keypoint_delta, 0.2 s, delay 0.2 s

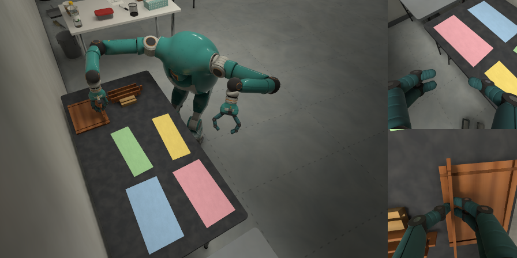R -516 1073 996, -6 100 -5, -89 -8 -46, 0, tips 0 -9 145, 12 7 146, -12 7 146. L 197 948 750, -13 82 -56, -98 0 22, 56, tips 0 37 134, 12 -36 136, -12 -36 136. Base. Camera 1136, 3 78 62, 100 -4 0

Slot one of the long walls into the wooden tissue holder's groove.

R498517500499499504499500503t500529482i500476487m500476486 Lt500501500i500500499m500500500 B500500500
